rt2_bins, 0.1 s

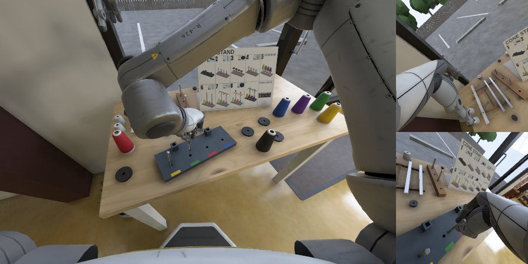R 419 24 134, 6 -3 -100, 85 -53 7, 0, tips 17 41 134, 26 56 135, 7 58 135, -11 47 60. L 596 226 411, 0 -1 -100, -98 -18 0, 104, tips 9 10 133, 25 -112 135, 6 -113 135, -11 -113 131. Base. Camera 133 1 475, 67 -1 -74, -2 -100 0

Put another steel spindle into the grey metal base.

0 128 128 124 129 128 128 255 128 126 130 128 128 128 128 129 129 128 128 128 128 128 128 128 128 128 0 128 128 128 128 128 128 128 128 128 128 128 128 128 128 128
